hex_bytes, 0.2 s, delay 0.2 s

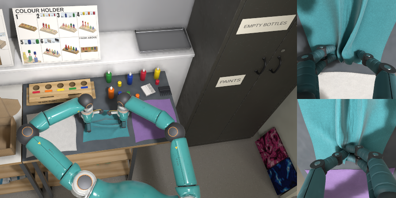R 19 1509 839, -1 100 0, -21 0 98, 0, tips 0 -4 141, 12 6 144, -12 7 144. L -161 1509 817, 0 100 -1, 20 -1 -98, 47, tips 0 33 146, 12 -31 146, -12 -31 146. Base. Camera 1526, 9 83 55, 99 -11 0

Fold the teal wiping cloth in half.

80080080080080080053580067780880092780980097B7F68008008008008008002E480082880080077B7EA8007817EA800800800
